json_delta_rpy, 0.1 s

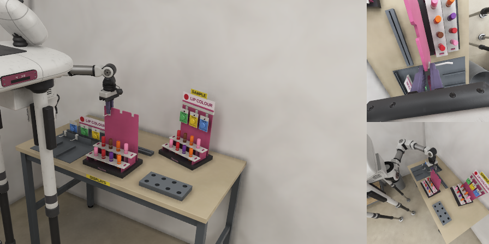R 648 -48 269, 2 0 -100, -100 0 -2, 11. Base. Camera -721 -1113 948, 84 38 -39, 44 -89 8

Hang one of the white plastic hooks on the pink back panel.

{"arm": {"grip": 0.20}}
